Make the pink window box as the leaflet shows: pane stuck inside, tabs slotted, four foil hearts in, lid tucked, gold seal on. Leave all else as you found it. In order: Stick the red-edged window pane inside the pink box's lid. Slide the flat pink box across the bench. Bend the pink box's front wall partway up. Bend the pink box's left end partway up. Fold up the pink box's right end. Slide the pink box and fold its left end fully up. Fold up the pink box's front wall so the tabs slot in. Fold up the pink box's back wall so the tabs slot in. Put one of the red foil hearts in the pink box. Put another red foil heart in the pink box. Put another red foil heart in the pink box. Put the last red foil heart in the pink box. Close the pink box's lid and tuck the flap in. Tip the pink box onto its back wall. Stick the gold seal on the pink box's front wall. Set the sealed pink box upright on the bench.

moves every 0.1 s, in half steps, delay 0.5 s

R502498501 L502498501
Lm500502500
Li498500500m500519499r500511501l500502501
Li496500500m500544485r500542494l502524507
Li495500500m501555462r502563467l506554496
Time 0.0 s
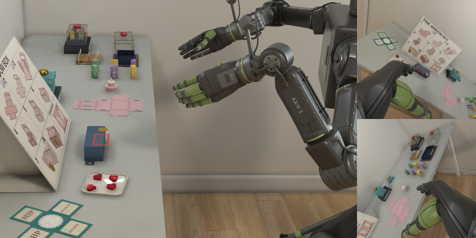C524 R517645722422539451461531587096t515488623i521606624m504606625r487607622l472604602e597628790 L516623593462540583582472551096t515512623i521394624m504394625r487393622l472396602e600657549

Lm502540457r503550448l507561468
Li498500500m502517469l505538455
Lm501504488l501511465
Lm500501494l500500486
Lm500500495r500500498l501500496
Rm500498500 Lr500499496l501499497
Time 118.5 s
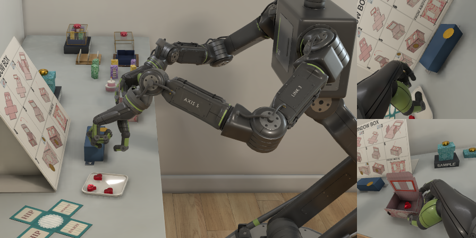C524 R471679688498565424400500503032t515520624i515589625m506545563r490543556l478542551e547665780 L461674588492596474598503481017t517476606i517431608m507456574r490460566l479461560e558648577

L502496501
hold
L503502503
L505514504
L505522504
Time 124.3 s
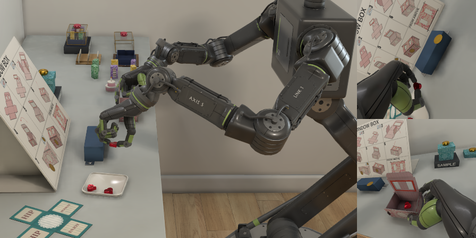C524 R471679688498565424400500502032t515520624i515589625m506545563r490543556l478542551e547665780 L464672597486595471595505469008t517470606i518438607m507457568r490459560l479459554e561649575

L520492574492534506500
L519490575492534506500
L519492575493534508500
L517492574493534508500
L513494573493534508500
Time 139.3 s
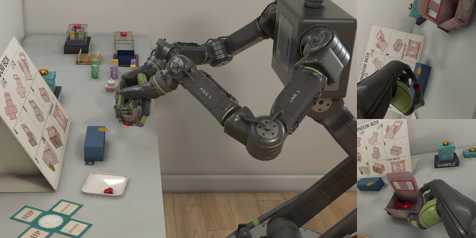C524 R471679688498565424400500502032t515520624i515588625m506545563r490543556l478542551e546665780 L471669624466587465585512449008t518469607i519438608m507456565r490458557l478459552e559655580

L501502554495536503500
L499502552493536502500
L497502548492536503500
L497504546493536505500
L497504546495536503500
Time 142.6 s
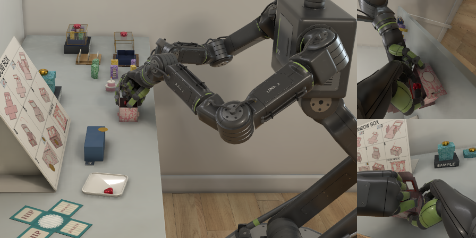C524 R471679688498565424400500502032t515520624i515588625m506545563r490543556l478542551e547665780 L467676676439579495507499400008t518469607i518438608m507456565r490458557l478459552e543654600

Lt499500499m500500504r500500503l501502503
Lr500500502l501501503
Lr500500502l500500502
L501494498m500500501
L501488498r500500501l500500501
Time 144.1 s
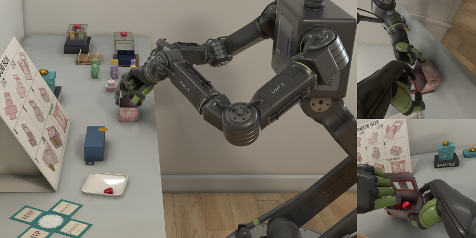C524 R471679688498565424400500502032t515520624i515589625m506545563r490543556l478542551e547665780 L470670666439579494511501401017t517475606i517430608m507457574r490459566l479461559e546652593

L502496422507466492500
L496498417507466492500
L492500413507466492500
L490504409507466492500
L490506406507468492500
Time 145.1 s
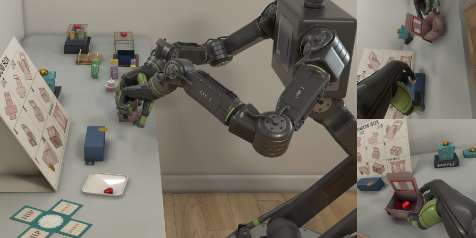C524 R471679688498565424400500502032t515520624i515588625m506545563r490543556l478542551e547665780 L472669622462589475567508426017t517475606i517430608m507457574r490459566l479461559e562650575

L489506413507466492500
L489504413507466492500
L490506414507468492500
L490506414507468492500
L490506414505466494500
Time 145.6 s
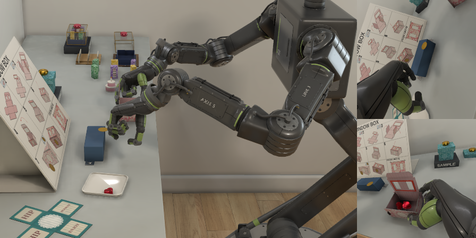C524 R471679688498565424400500503032t515520624i515588625m506545563r490543556l478542551e547665780 L469671596478593472588506452017t517475606i517430608m507457574r490459566l479461559e567646570

L492516421504472495500
L493528435503484497500
L496526456
L499512480
hold
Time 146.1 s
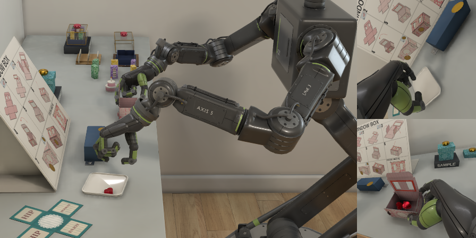C524 R471679688498565424400500503032t515520624i515588625m506545563r490543556l478542551e547665780 L467674572494597475598502482017t517475606i517430608m507457574r490459566l479461559e566644569

hold
hold
L503496503500498500500
L502504504
L499514504
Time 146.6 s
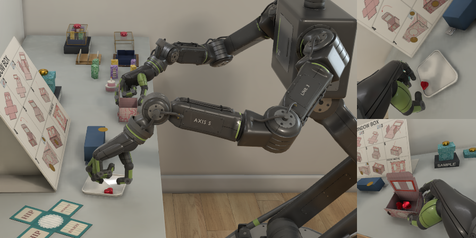C524 R471679688498565424400500503032t515520624i515589625m506545563r490543556l478542551e547665780 L466680559499597476600500493017t517475606i517430608m507457574r490459566l479461559e565644570

L499522504
L500522503
L500516503
L497510503
L495506503
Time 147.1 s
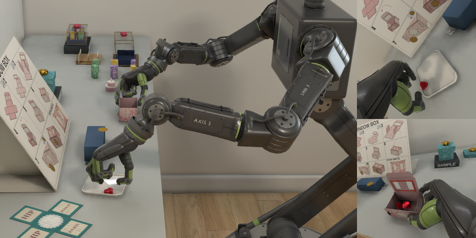C524 R471679688498565424400500502032t515520624i515589625m506545563r490543556l478542551e547665780 L466681559499597476600500494017t517475606i517430608m507457574r490459566l479461559e565644570

L492504503
L495502503
Li499500500
hold
hold
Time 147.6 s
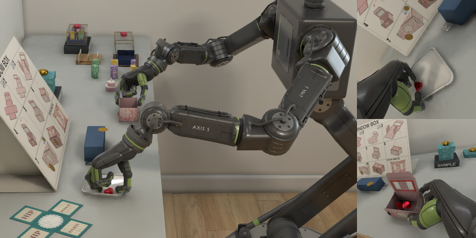C524 R471679688498565424400500502032t515520624i515589625m506545563r490543556l478542551e547665780 L465686560499597476600499494017t517475606i517430608m507457574r490459566l479461559e564646572

L502500501500496500500t501495500i501505500
L503500503500494500500
L503500503
L502500501500498500500i500504501
Li500504501
Lt500501501i500502501
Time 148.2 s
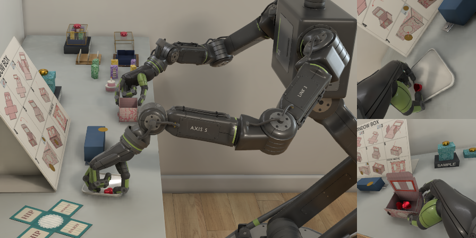C524 R471679688498565424400500502032t515520624i515589625m506545563r490543556l478542551e546665780 L464687560499597476600500493017t517475606i517431607m507457574r490459566l479461559e563647573

Lt500500499i500501499m500500499
Lt500497498i500502498m500500497r500500497l501499498
Li500502499
Lt500496499i500503499m500500497r500500497l501500497
Lm500500497r500500497l500500498
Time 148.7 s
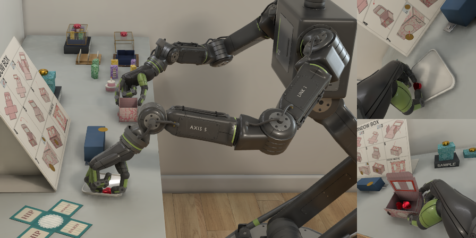C524 R471679688498565424400500502032t515520624i515588625m506545563r490543556l478542551e546665780 L464687560499597476600500497009t517471606i518438608m507457574r490459566l479461559e563647573

Lt500498499m500500497l500500498
L502498501m500500497r500500497l500500498
L502490501
L502482501m500500497r500499498l500499498
L502474501t500499499i500503499m500499498
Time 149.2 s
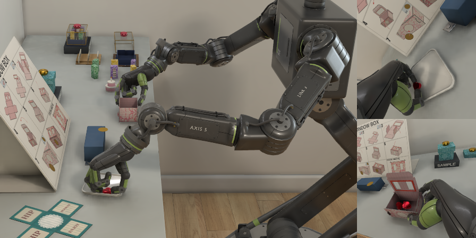C524 R471679688498565424400500502032t515520624i515589625m506545563r490543556l478542551e546665780 L464687560499597476600500497008t517470606i518437607m507457571r490459562l479461557e563647573

L503472503i500503500m500499499
L502470501m500500501r499500501l500500501
L502470501t500500499m500500502
L502480501
hold
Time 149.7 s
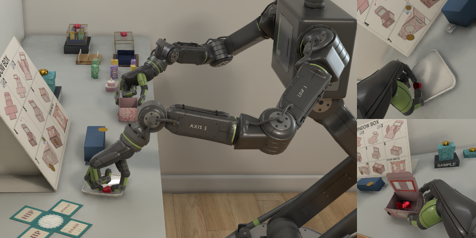C524 R471679688498565424400500502032t515520624i515588625m506545563r490543556l478542551e546665780 L464686560500597476600500497008t518469606i518437607m507456567r490459559l479460554e563646573

hold
hold
Lt500498500i501503498r500500501
hold
L502496504
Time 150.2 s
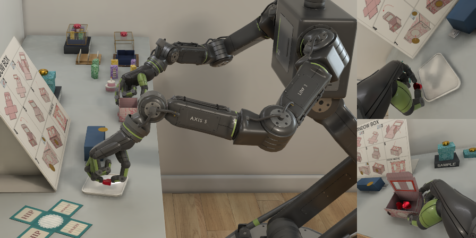C524 R471679688498565424400500502032t515520624i515589625m506545563r490543556l478542551e547665780 L464679560499597476600500497008t518470606i518438608m507456567r490459560l478460554e562644572

hold
L502496504
hold
hold
L506478529497504500500
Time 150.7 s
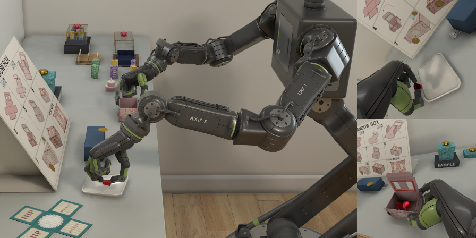C524 R471679688498565424400500502032t515520624i515588625m506545563r490543556l478542551e547665780 L464679560499597476600500497008t518470607i518438608m507456567r490459560l478460554e562644572

L509464559496510502500e507492492
L513468579496520505500
L516480588495530506500i500503499
L517488590492534506500
L516490588493534508500t499497498i500504499r500499499
L516490588493534508500m500500499
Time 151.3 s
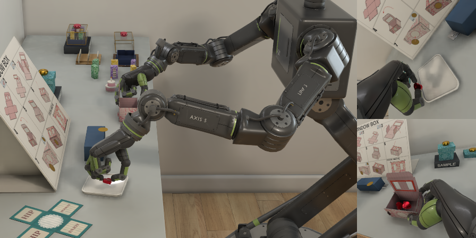C524 R471679688498565424400500502032t515520624i515588625m506545563r490543556l478542551e547665780 L464678563499597476600500495008t518470607i518438607m507456567r490459560l478460554e562644572

L516490588493534508500l501500499
L516488591493534508500r500500499
L516490591493534508500t500498499i501505498m500500499
L516492591493534508500
L516492591492536506500
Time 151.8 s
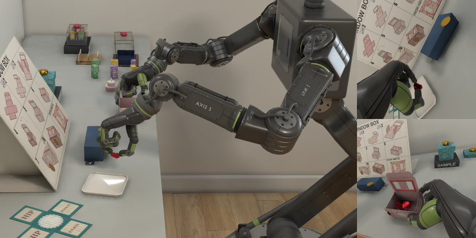C524 R471679688498565424400500502032t515520624i515588625m506545563r490543556l478542551e546665780 L467672585486595471595505470008t518470607i518438608m507456567r490459560l478460554e566645570

L516490594492536506500
L516490594493534508500
L516490594493534508500
L514492593492534509500
L511496587493534508500t500497498m500500499r500499499l500499499
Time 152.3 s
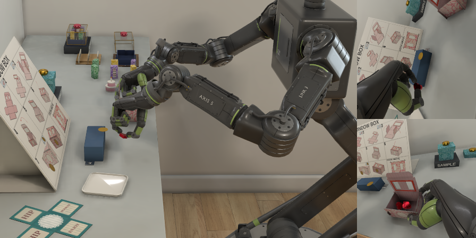C524 R471679688498565424400500502032t515520624i515588625m506545563r490543556l478542551e546665780 L469670607472592471582507443008t517469607i518438608m507456566r490458559l479460553e565648572

L506498580493534508500i501505497
L500500575493534508500r500499499
L499504574493534508500r500500499
L496506571493534508500
L494506570493534508500
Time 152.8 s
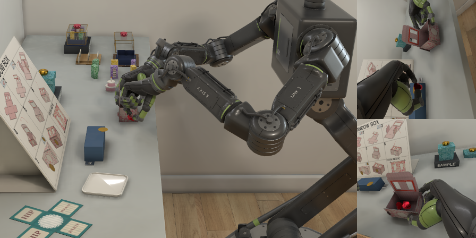C524 R471679688498565424400500502032t515520624i515588625m506545563r490543556l478542551e546665780 L473668635455586477556507417008t517470607i518438608m507456566r490458559l479460553e559650578

L493506568493532508500
L491510567493526508500
L488514564496516505500
L487516560
L490514536
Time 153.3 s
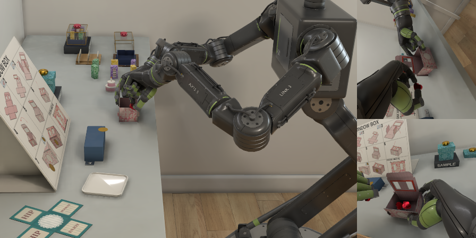C524 R471679688498565424400500502032t515520624i515588625m506545563r490543556l478542551e546665780 L472669656444582488526503404008t517470607i518438608m507456565r490458558l478459552e551652586

L495510509
L497510497
L498510496
L500506497
L501502498
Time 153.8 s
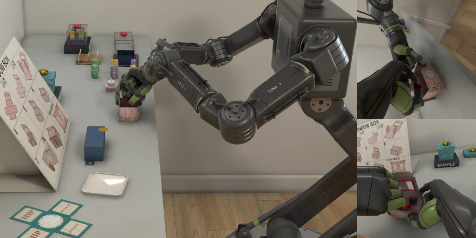C524 R471679688498565424400500502032t515520624i515588625m506545563r490543556l478542551e546665780 L469672673439579495507499400008t517470607i518438608m507456565r490458558l478459552e543653598

hold
hold
hold
hold
hold
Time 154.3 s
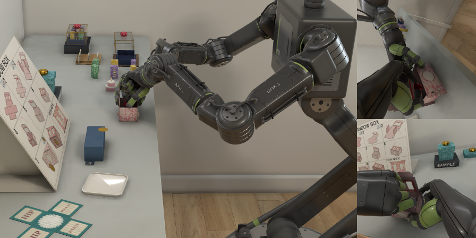C524 R471679688498565424400500502032t515520624i515588625m506545563r490543556l478542551e546665780 L467676676439579495507499400008t517470607i518438608m507456565r490458558l478459552e543654599

L503498497
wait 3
Lt500498499i500502499
Lt501500500i500501500
Lt500502500i500498500
Lt500505500i500495500
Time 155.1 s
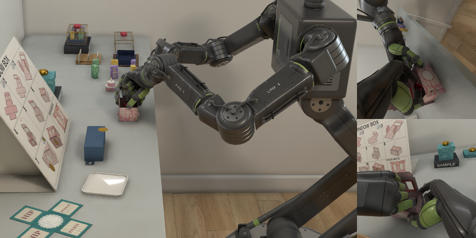C524 R471679688498565424400500502032t515520624i515588625m506545563r490543556l478542551e546665780 L467676675439579495507499400008t517470607i518438608m507456565r490458558l478459552e543654599

Lt499509501i499489500m500500502r500500502l500500502
Lt499510501i499492500m500501505r500500503l500500503
Lt499509501m500500506r500500504l500502505
Lt500506499m500500506r500500503
Ll500500502
Lm500500503r500500502l501500502
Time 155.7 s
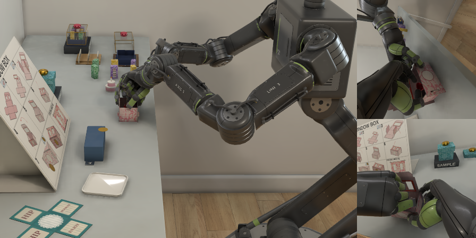C524 R471679688498565424400500502032t515520624i515588625m506545563r490543556l478542551e546665780 L467676675439579495507500400011t517472607i518436608m507456565r490458558l478459552e543654599

L503498500
L503494500t502501500r500500502
L501488498t502500500r500501501
L500480500r500501501
L507474483t501498500
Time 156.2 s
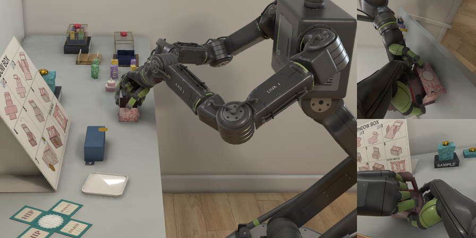C524 R471679688498565424400500502032t515520624i515588625m506545563r490543556l478542551e546665780 L467676676439579495507499400025t516482606i517428608m507456573r490458562l478460558e543654599

L521472452t500497500r500501501
L524476439504496498500t499497500
L521482452511490494500r500501501e526492456
L518482465516484490500
L515480471521480489500
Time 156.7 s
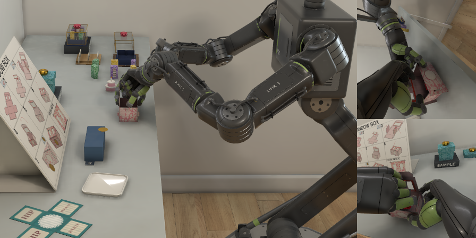C524 R471679688498565424400500502032t515520624i515588625m506545563r490543556l478542551e546665780 L467673675439579495507499400025t518482606i517428608m507456574r490459565l479461559e543653599

L515480474523476486500
L515480474525476487500
L514482478525476487500
L513482482523476486500
L512484484522478487500
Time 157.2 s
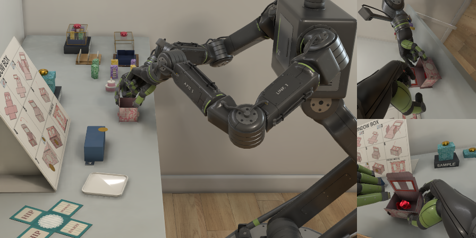C524 R471679688498565424400500502032t515520624i515588625m506545563r490543556l478542551e546665780 L472668663442581497514506401021t517478606i517428608m507456574r490460566l479461559e549651588

L510484485522478487500
L512484486525476487500
L513484485525476487500
L512486484522478487500
L510486485522478487500
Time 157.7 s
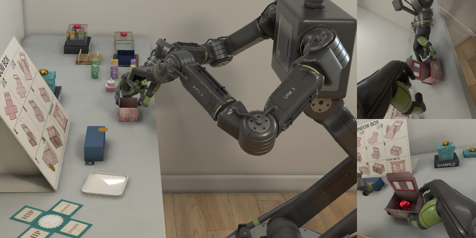C524 R471679688498565424400500502032t515520624i515588625m506545563r490543556l478542551e546665780 L476663657453588505539526412021t517478606i517428608m507456574r490460566l479461559e555653583

L512486484522476487500
L512486484523476486500
L509488489519482490500
L505492497
L503496500
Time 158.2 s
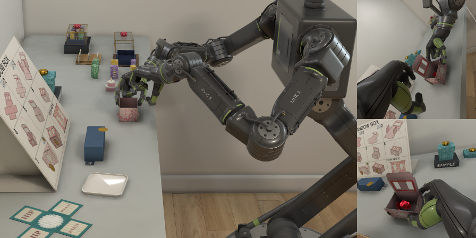C524 R471679688498565424400500502032t515520624i515588625m506545563r490543556l478542551e546665780 L479660653462591516561538430021t517478606i517428608m507456574r490460566l479461559e560655580

hold
hold
Lt500501501i499499502
Lt501505509i498492510
Lt503516516i498480516
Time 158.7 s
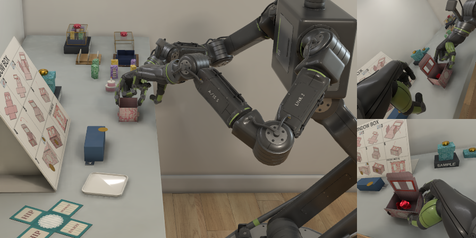C524 R471679688498565424400500502032t515520624i515589625m506545563r490543556l478542551e546665780 L482658650466591525573542446021t517478606i517428608m507456574r490460566l479461559e564657578

Lt500527515i499474513
Lt498526507i501480505
hold
Lt498507500i501494499
Lt499504500i500496499
Lt499502500
hold
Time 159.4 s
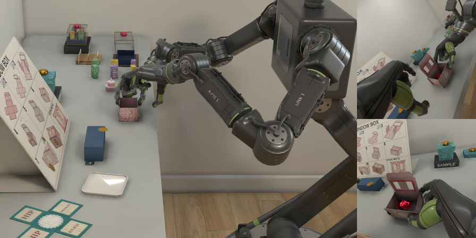C524 R471679688498565424400500502032t515520624i515588625m506545563r490543556l478542551e546665780 L482658650466591525573542446056t518500624i514402625m507456574r490460566l479461559e564657578

hold
hold
L502488525503488505500t500496501i500508501
L500478551506476511500t500489501i500517501
L501472562507470514500i500516501
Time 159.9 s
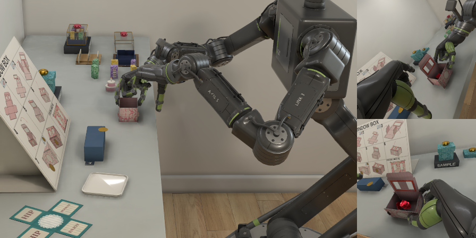C524 R471679688498565424400500502032t515520624i515588625m506545563r490543556l478542551e546665780 L482658650466591525573542446072t515512623i515395624m507456574r490460566l479461559e564657578

L501470559507470514500t500487500i500514500
L499470558508470515500t500488500i500514500
L499474555507472514500t500487500i500513500
L502482534502482510500t500487500i500512500
Lt500489500i500504500
L501498498t500490500i500504500
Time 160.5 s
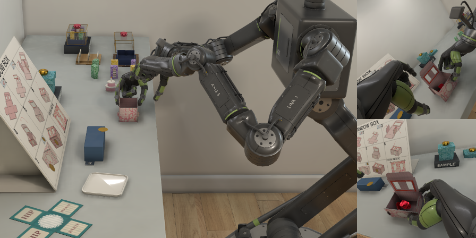C524 R471679688498565424400500502032t515520624i515588625m506545563r490543556l478542551e546665780 L481653660455587521578550461053t515501624i515412625m507456574r490460566l479461559e560662586

Lt500502500i500501500
Lt500498499i500507499m500500499r500500499
Lt500496500i500501500m499500500r499500500
Lt500495500
Lt500499500m500500501
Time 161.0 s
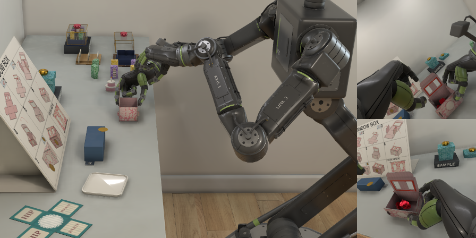C524 R471679688498565424400500502032t515520624i515588625m506545563r490543556l478542551e546665780 L480649669445582516579557476026t515482624i515428625m507456574r490460566l479461559e554668601

R503498500500500503500 L490500505500498494500t500497500i500504500m500500499
R503498500500500506500 L471504515499492483500t500498500i500501500m500501500r501500500
R503500500500500506500 L459508522496488475500t500493499i500505499m500500499r501500499l500500499
L456508525494486473500t499500500i499498500m500500501r501500500l500500501
R503498500 L459508522495488472500
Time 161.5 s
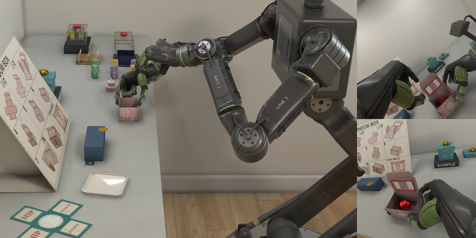C524 R471679688498565424400500502032t515520624i515588625m506545563r490543556l478542551e546665780 L480649669445582516579557476020t515478624i516431625m506456574r490460566l479461559e554668600

L464510514497492470500t500503501r500500501
L471512506498496472500e469464526
L476512500501498472500i500499500e474458509
L483516498501498472500e478460504
L490518496501496472500
